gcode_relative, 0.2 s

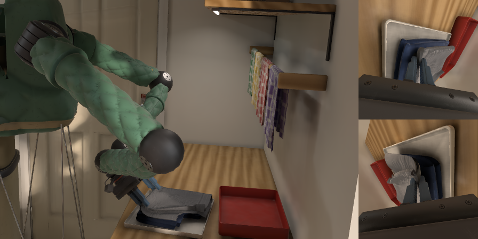R 420 -214 859, 65 -28 -71, -65 28 -70, 8. L 483 -69 860, 65 -28 -71, 65 -28 70, 9. Base. Camera 250 -1641 1529, 19 95 -23, 98 -18 5

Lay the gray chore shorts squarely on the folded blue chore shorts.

T1 G91 G1 X-1.3 Y1.2 Z-1.8 A0.0 B-0.2 C0.0 S4.6
T2 G91 G1 X-1.4 Y0.4 Z-1.0 A-0.1 B-0.3 C0.0 S5.1
